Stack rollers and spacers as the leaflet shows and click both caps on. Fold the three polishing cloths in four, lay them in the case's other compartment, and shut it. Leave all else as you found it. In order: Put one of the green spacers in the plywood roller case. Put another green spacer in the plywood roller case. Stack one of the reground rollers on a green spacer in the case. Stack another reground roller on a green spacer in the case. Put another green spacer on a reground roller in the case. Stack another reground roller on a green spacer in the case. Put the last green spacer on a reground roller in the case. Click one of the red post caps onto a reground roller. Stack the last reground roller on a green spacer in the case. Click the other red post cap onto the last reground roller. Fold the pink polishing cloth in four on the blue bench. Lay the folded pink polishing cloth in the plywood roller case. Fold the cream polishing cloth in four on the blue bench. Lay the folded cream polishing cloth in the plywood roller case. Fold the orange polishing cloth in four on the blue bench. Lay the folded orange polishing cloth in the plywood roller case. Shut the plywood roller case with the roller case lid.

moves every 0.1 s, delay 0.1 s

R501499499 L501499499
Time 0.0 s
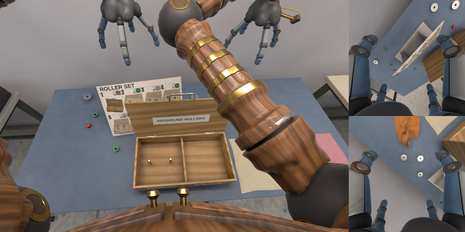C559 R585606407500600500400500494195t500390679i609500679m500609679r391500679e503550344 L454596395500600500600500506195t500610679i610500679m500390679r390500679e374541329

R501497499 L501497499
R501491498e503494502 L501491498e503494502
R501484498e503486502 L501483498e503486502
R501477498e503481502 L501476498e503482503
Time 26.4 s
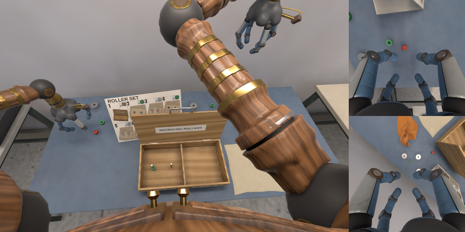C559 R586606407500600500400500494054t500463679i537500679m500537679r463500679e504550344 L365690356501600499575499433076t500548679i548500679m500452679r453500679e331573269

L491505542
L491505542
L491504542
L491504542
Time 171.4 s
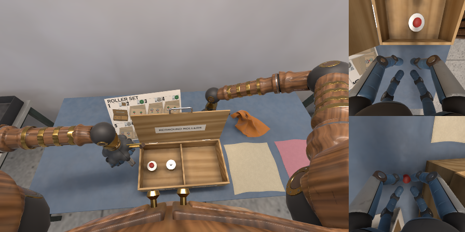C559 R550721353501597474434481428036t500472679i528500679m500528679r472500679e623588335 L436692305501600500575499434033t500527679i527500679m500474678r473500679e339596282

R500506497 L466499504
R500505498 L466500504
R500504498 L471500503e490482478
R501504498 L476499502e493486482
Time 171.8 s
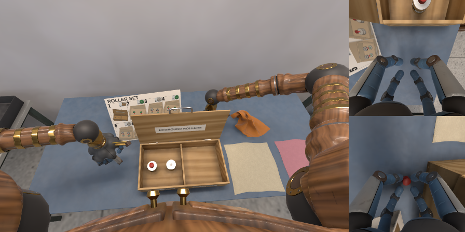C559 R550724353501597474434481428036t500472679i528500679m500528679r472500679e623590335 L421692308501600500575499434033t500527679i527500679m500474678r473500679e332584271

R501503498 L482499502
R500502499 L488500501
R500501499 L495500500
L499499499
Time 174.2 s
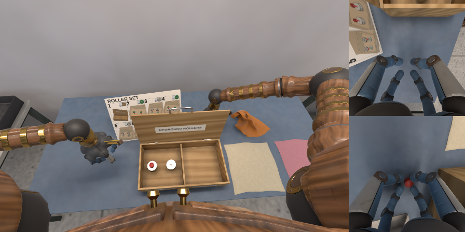C559 R555725361501599484434489426033t500474679i526500679m500526679r474500679e626592332 L414692309501600500575499434033t500527679i527500679m500474678r473500679e329578265

R507500509504500500500m499500500
R506500509505500500500
R506500509505500501500m500499500
R506499510504500501500
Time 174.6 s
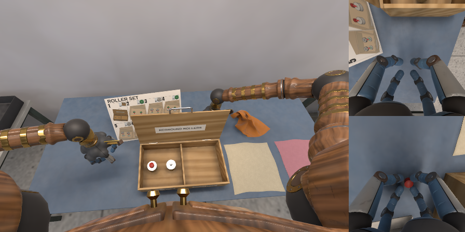C559 R558726366501600490434493425033t500474679i526500679m499527679r474500679e628593330 L414692309501600500575499434033t500527679i527500679m500474678r473500679e329578265

R507499510504500500500
R507500509504500500500
R506500509504500500500
R505500508504500500500
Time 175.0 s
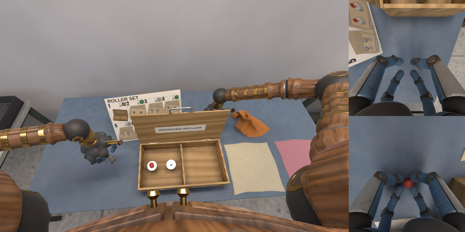C559 R561726371501600496434497425032t500474679i526500679m500526679r474500679e630593328 L414692309501600500575499434033t500527679i527500679m500474678r473500679e329578265

R504500506503500500500
R504500504502500500500
R503499503
R502499502501500500500
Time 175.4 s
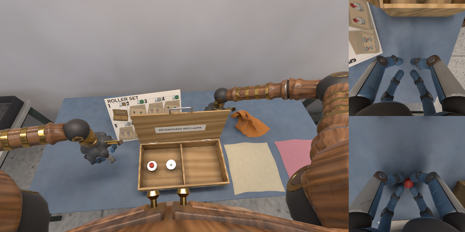C559 R562726374501600499434500425032t500474679i526500679m500526679r474500679e631593328 L414692309501600500575499434033t500527679i527500679m500474678r473500679e329578265

hold
hold
hold
R500500496500500501500
R501500494t500502500i497500500m500497500r503500500
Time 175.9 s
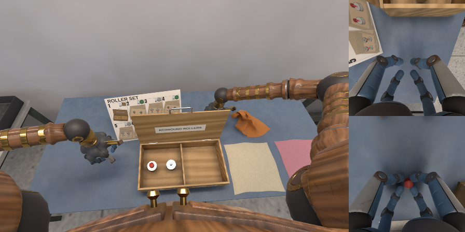C559 R562726374501600500434500425032t500474679i526500679m500526679r474500679e631592328 L414692309501600500575499434033t500527679i527500679m500474678r473500679e329578265

R501499495t500505500i495500500m500495500r505500500
Rm500495500
Rt500505500i495500500m500494500r505500500
Rt500505500i495500500m500494500r505500500
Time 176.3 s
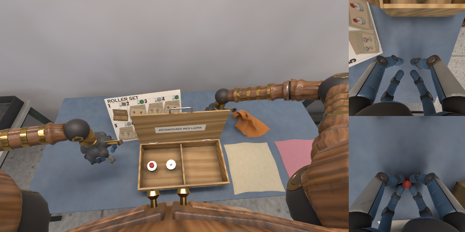C559 R562726373500600500434500425025t500478679i522500679m500522679r478500679e632593327 L414692309501600500575499434033t500527679i527500679m500474678r473500679e329578265

Rt500503498i495500497m500495497r505500497
Rt500509494i485500491m500485490r514500491
Rt500516490i477500485m500476484r523500485
Rt500517490i475500485m500474484r525500485
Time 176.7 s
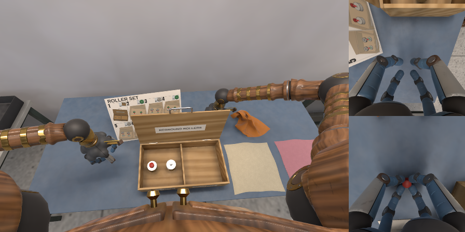C559 R563726373500600500434500425021t500479679i520500679m500520679r479500678e632592327 L414692309501600500575499434033t500527679i527500679m500474678r473500679e329578265

Ri476501485m500476485
hold
hold
R502493501
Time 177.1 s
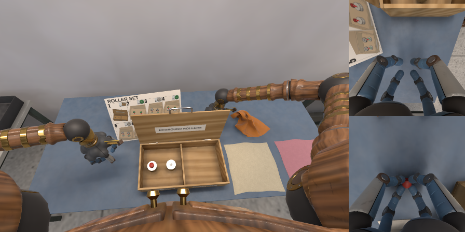C559 R563726373500600500434500425019t500480678i520500678m500519678r480500678e632593327 L414692309501600500575499434033t500527679i527500679m500474678r473500679e329578265

R504486503e502489502
R507479505e505483501
R510475507e507482499
R519472507e511479495
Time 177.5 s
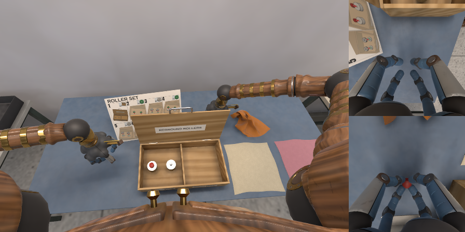C559 R565719375500600500434500425019t500480678i520500678m500519678r480500678e633588327 L414692309501600500575499434033t500527679i527500679m500474678r473500679e329578265

R528472505500501500500e516476490
R535474503
R539478500
R541481498
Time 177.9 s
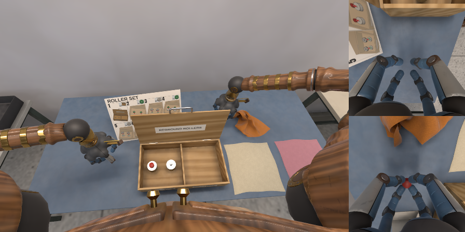C559 R578707377500600501433500426019t500480678i520499678m500519678r480500678e641577322 L414692309501600500575499434033t500527679i527500679m500474678r473500679e329578265

R539483495
R533485490e516483481
R527487484
R521489476
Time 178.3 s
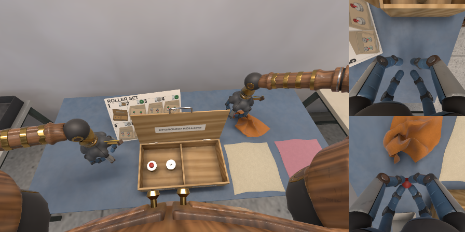C559 R593700374500600501433500426019t500480678i520499678m500519678r480500678e649570312 L414692309501600500575500434033t500527679i527500679m500474678r473500679e329578265

R516491469
R510493463m499476486r523499486e514489477
R505495458e512489478
R503496455
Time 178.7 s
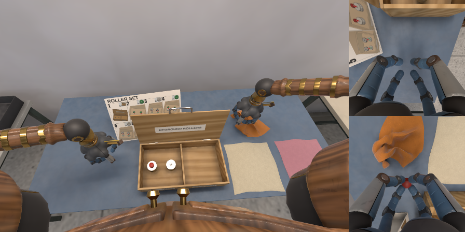C559 R599697360500600501433500426019t500480678i520499678m500519678r480500678e656564301 L414692309501600500575500434033t500527679i527500679m500474678r473500679e329578265

R502497453
R502497453
R502497453
R500497455
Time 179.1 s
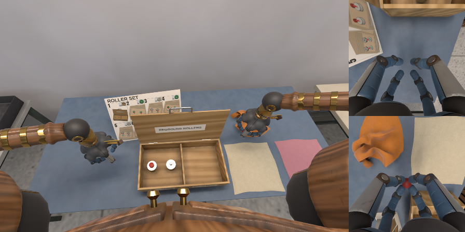C559 R600696340500600501433501426019t500480678i520500678m500519678r480500678e662561288 L414692309501600500575500434033t500527679i527500679m500474678r473500679e329578265

R496497458
R490497463
R484498468
R477498475
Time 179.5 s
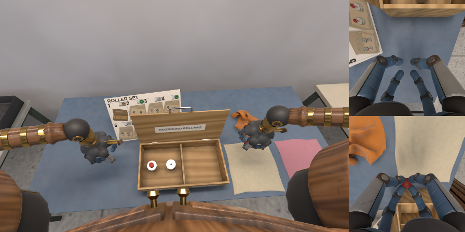C559 R597694322500600501433500426019t500480678i520500678m500519678r480500678e666560277 L414692309501600500575500434033t500527679i527500679m500474678r473500679e329578266

R471498481
R463498487
R458499491
R455499493
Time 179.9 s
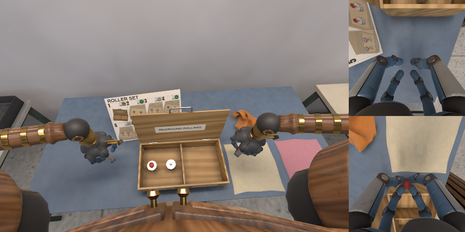C559 R583694315500600501433500426019t500480678i520500678m500519678r480500678e665568279 L414692309501600500575500434033t500527679i527500679m500474678r473500679e329578266

R454499494
R454499495
R454498495
R454498494
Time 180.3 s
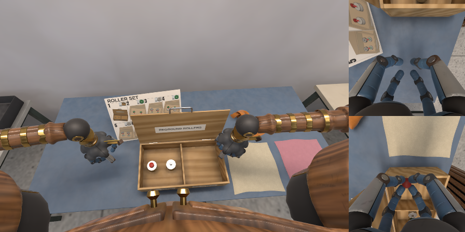C559 R563693313500600500433500426019t500480678i520500678m500519678r480500678e659582293 L414692309501600500575500434033t500527679i527500679m500474678r473500679e329578265

R454499494
R454499494e467535533
R455499493e464535531
R455500492e461533530
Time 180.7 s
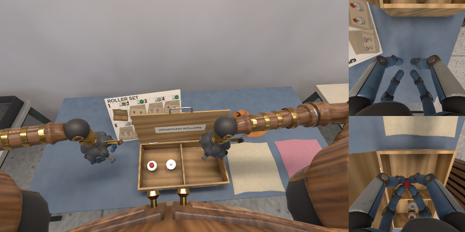C559 R542693311500600500433500426019t500480678i520500678m500519678r480500678e646597309 L414692309501600500575500434033t500527679i527500679m500474678r473500679e329578265

R455500491e458532528
R455500490
R456501489
R456501488
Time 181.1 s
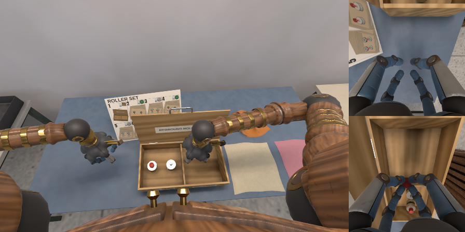C559 R522693307500600500433500426019t500480678i520500678m500519678r480500678e627612322 L414692309501600500575500434033t500527679i527500679m500474678r473500679e329579265

R456501488t500517490i476501485m499477486r523498486
R457502487
R460504488
R471511491
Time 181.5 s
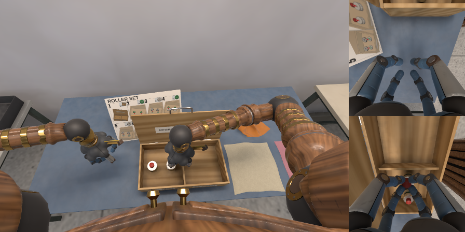C559 R503694302500600500433500426019t500480678i520500678m499519678r480499678e605624330 L414692309501600500575499434033t500527679i527500679m500474678r473500679e330579265

R483517495
R491518498
R496514499
R499507499
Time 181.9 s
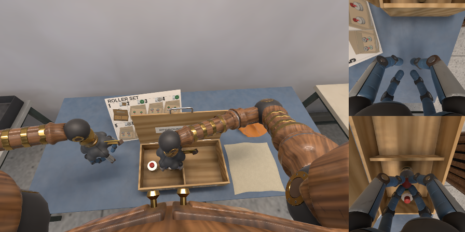C559 R495702301501600500433500426019t500480678i520500678m499519678r480499678e595630331 L414692309501600500575499434033t500527679i527500679m500474678r473500679e330579265

R500502499
hold
hold
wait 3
R502500499
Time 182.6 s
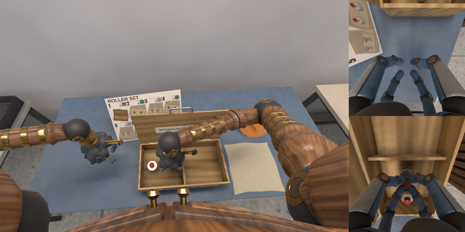C559 R494703301500600500433500426019t500480678i520500678m499519678r480499678e594630330 L414692309501600500575499434033t500527679i527500679m500474678r473500679e330579265

hold
R502499499
hold
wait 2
R501501499i476500485m500477487r523500487
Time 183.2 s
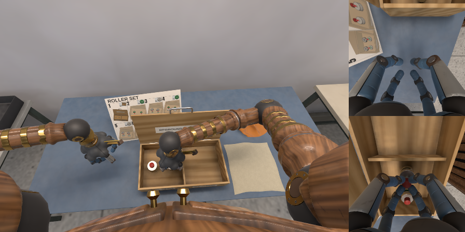C559 R495703301500600500433500426019t500480678i520500678m499519678r480499678e595630330 L414692309501600500575499434033t500527679i527500679m500474678r473500679e330579265

R501503499500499500500
R501505498
R501504498
R501503499
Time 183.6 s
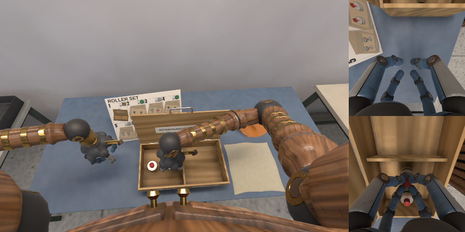C559 R495704301500600500434500425019t500480678i520500678m500520678r480500678e594630330 L414692309501600500575499434033t500527679i527500679m500474678r473500679e330579265

R501503500
R501503499
R501502499
R501501499
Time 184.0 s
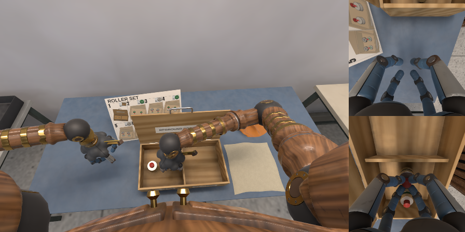C559 R495706301500600500434500425019t500480678i520500678m500520678r480500678e595631330 L414692309501600500575499434033t500527679i527500679m500474678r473500679e330579265

R501501499
R501502499
hold
R501501499
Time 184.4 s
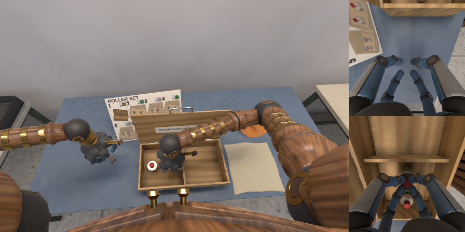C559 R495707301500600500434500425019t500480678i520500678m500520678r480500678e595631330 L414692309501600500575499434033t500527679i527500679m500474678r473500679e330579265

R501501499
R501501499
R501501499
R501502499
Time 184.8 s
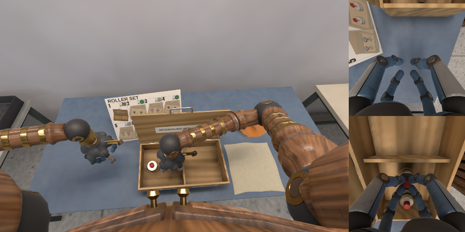C559 R495707301500600500434500425019t500480678i520500678m500520678r480500678e595631330 L414692309501600500575499434033t500527679i527500679m500474678r473500679e330579265

Rm499477486r523499486
R501501499
R501501499
R501501499
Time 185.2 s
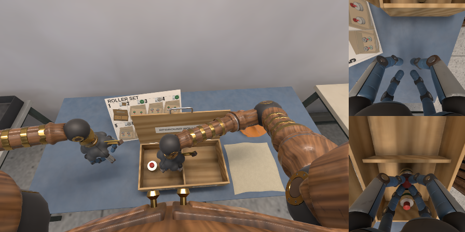C559 R495708301500600500434500425019t500481678i519500678m499520678r480500678e595631330 L414692309501600500575499434033t500527679i527500679m500474678r473500679e330579265

R501501499
R501501499
R501501499
R501502499
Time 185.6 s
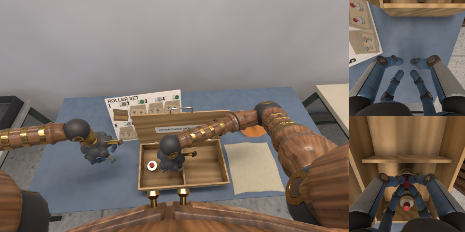C559 R495709301500600500434500425019t500481678i519500678m499519678r480500678e595631329 L414692309501600500575499434033t500527679i527500679m500474678r473500679e330579265

hold
R501502500
R501503500
hold
R501504499
hold
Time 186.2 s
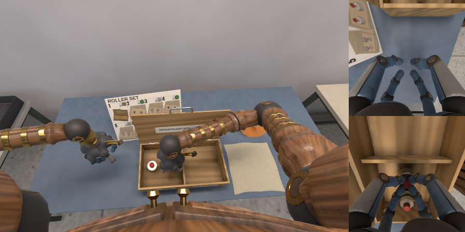C559 R495709301500600500434500425019t500481678i519500678m499519678r480500678e595632329 L414692309501600500575499434033t500527679i527500679m500474678r473500679e330579265

R501505500
R501500499
hold
hold
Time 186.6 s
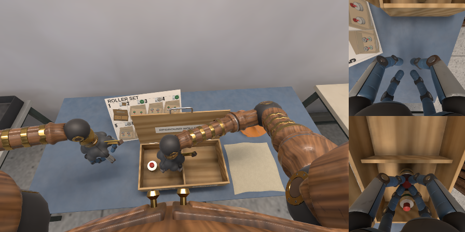C559 R495709301500600500434500425019t500480678i519500678m499519678r480500678e595632329 L414692309501600500575499434033t500527679i527500679m500474678r473500679e330579265

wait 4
R501500500
R501499500t500518490m500478488r524499486
hold
hold
R501498499
Rm500477487
R501498499
hold
